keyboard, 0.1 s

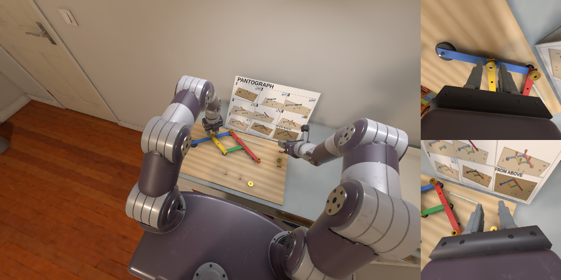R 363 714 444, -13 71 69, 98 0 18, 34. L 10 768 538, 0 100 0, 93 0 36, 36. Base. Head 19 57. Camera 836, 0 84 54, 100 0 0

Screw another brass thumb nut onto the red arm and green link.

L> a17 r12 w4 i4 q2
